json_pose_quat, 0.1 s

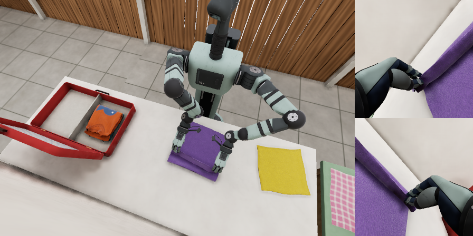R 494 -51 51, 40 -3 -92, 91 -9 40, 1, tips 13 28 105, 18 40 105, 4 42 106, -10 39 102. L 526 175 54, 40 -4 -91, -91 8 -41, 3, tips 14 -28 106, 21 -44 106, 5 -44 107, -11 -40 104. Base. Camera 828 67 1082, -46 -16 -87, -33 94 0
{"right": {"position": [0.494, -0.051, 0.051], "rotation": [0.147, 0.723, 0.660, 0.141], "gripper": 0.001, "thumb": [0.013, 0.028, 0.105], "index": [0.018, 0.040, 0.105], "middle": [0.004, 0.042, 0.106], "ring": [-0.010, 0.039, 0.102]}, "left": {"position": [0.526, 0.175, 0.054], "rotation": [0.139, -0.660, 0.722, -0.155], "gripper": 0.003, "thumb": [0.014, -0.028, 0.106], "index": [0.021, -0.044, 0.106], "middle": [0.005, -0.044, 0.107], "ring": [-0.011, -0.040, 0.104]}, "base": [0.000, 0.000, 0.000]}

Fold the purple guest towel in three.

{"right": {"position": [0.494, -0.052, 0.050], "gripper": 0.000, "thumb": [0.015, 0.052, 0.096], "index": [0.016, 0.030, 0.100], "middle": [0.004, 0.034, 0.102]}, "left": {"position": [0.526, 0.175, 0.053], "gripper": 0.000, "thumb": [0.015, -0.053, 0.096], "index": [0.016, -0.030, 0.100], "middle": [0.004, -0.033, 0.102], "ring": [-0.011, -0.038, 0.103]}}
